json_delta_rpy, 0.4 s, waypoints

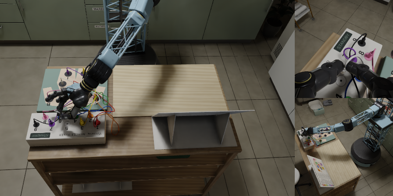R 980 -443 950, 23 -69 -68, -94 -35 4, 1, tips 0 -12 176, 30 94 176, 0 12 178, -30 98 175. Base. Camera 1691 -246 1970, -58 16 -80, 19 98 6

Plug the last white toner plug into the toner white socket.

{"arm": {"position": {"x": -1.2, "y": 6.0, "z": -10.2}, "rotation": {"roll": -0.3, "pitch": 0.6, "yaw": -0.7}, "grip": 0.00, "thumb": {"thumb_x": 0.0, "thumb_y": 6.3, "thumb_z": -2.4}, "index": {"index_x": 0.0, "index_y": -0.3, "index_z": 0.1}, "middle": {"middle_x": 0.0, "middle_y": -11.4, "middle_z": -4.9}, "ring": {"ring_x": 0.0, "ring_y": 0.6, "ring_z": -0.4}}}
